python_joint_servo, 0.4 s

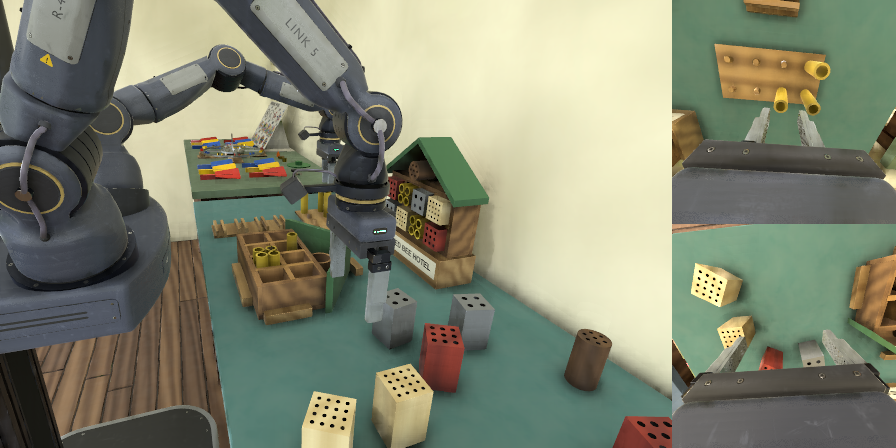R joints 5 25 -16 105 -17 46 -8, 423 -346 937, 0 0 -100, -1 100 0, 110. L joints 17 60 16 47 -35 73 1, 640 339 908, 0 0 -100, -1 100 0, 40. Torso joints 542. Base. Camera 223 -758 1201, 36 87 -35, 93 -36 4
right.servo_j([0.085, 0.433, -0.279, 1.833, -0.296, 0.799, -0.145])
right.gripper.move(0.110)
left.servo_j([0.304, 1.053, 0.275, 0.820, -0.612, 1.280, 0.015])
left.gripper.move(0.040)
torso.move(0.542)
base.move(0.000, 0.000, 0.000)

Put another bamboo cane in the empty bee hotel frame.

left.servo_j([0.313, 1.086, 0.263, 0.860, -0.618, 1.202, 0.036])
